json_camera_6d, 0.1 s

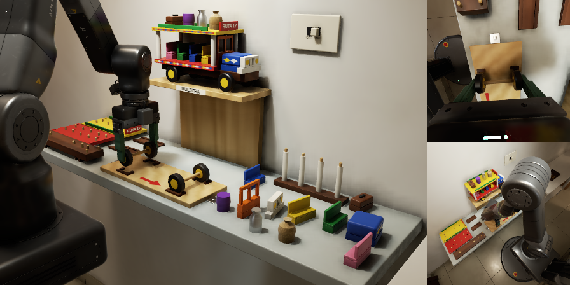R -189 21 1094, 0 95 31, 66 -23 72, 93. Base. Camera 1222, 1 -95 -32
{"arm": {"position": [-0.189, 0.021, 1.094], "rotation": [-0.755, -0.209, 0.622, 0.656, -0.235, 0.717], "gripper": 0.093}, "base": [0.000, 0.000, 0.000]}

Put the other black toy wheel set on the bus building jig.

{"arm": {"position": [-0.189, 0.031, 1.096], "rotation": [-0.754, -0.210, 0.622, 0.656, -0.235, 0.717], "gripper": 0.083}, "base": [0.000, 0.000, 0.000]}
